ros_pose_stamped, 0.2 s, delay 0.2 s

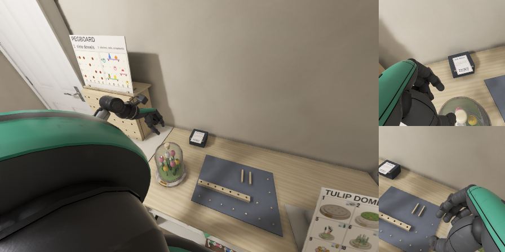R 420 -161 480, -18 38 -91, 91 42 -1, 30, tips 15 24 125, 21 69 126, 4 70 125, -12 70 122, -28 72 109. L 308 457 351, 22 -36 -91, -87 -50 -1, 25, tips 15 -19 124, 15 -75 125, 7 -44 74, -10 -40 66, -22 -39 60. Base. Head 42 38. Camera 66 58 717, 58 53 -62, 67 -74 0
right_pose: {position: {x: 0.4203, y: -0.1612, z: 0.4798}, orientation: {x: -0.526, y: -0.823, z: -0.113, w: 0.182}}
right_gripper: {position: 0.0302}
right_thumb: {thumb_x: 0.0150, thumb_y: 0.0241, thumb_z: 0.1245}
right_index: {index_x: 0.0210, index_y: 0.0691, index_z: 0.1256}
right_middle: {middle_x: 0.0040, middle_y: 0.0695, middle_z: 0.1251}
right_ring: {ring_x: -0.0124, ring_y: 0.0701, ring_z: 0.1217}
right_little: {little_x: -0.0277, little_y: 0.0718, little_z: 0.1093}
left_pose: {position: {x: 0.3082, y: 0.4571, z: 0.3510}, orientation: {x: 0.844, y: -0.491, z: 0.189, w: 0.105}}
left_gripper: {position: 0.0253}
left_thumb: {thumb_x: 0.0149, thumb_y: -0.0190, thumb_z: 0.1244}
left_index: {index_x: 0.0151, index_y: -0.0747, index_z: 0.1252}
left_middle: {middle_x: 0.0065, middle_y: -0.0439, middle_z: 0.0740}
left_ring: {ring_x: -0.0103, ring_y: -0.0401, ring_z: 0.0663}
left_little: {little_x: -0.0216, little_y: -0.0387, little_z: 0.0595}
base: {forward: 0.0000, left: 0.0000, turn_left: 0.000}
head: {pan: 0.733, tilt: 0.665}

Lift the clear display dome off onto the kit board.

right_pose: {position: {x: 0.4205, y: -0.1612, z: 0.4797}, orientation: {x: -0.526, y: -0.823, z: -0.113, w: 0.182}}
right_gripper: {position: 0.0300}
right_thumb: {thumb_x: 0.0151, thumb_y: 0.0240, thumb_z: 0.1245}
right_index: {index_x: 0.0210, index_y: 0.0694, index_z: 0.1258}
right_middle: {middle_x: 0.0041, middle_y: 0.0689, middle_z: 0.1251}
right_little: {little_x: -0.0276, little_y: 0.0716, little_z: 0.1093}
left_pose: {position: {x: 0.3104, y: 0.4578, z: 0.3366}, orientation: {x: 0.832, y: -0.511, z: 0.187, w: 0.111}}
left_gripper: {position: 0.0248}
left_thumb: {thumb_x: 0.0148, thumb_y: -0.0191, thumb_z: 0.1244}
left_index: {index_x: 0.0151, index_y: -0.0751, index_z: 0.1250}
left_middle: {middle_x: 0.0065, middle_y: -0.0440, middle_z: 0.0741}
left_little: {little_x: -0.0213, little_y: -0.0386, little_z: 0.0596}
base: {forward: -0.0001, left: -0.0002, turn_left: 0.000}
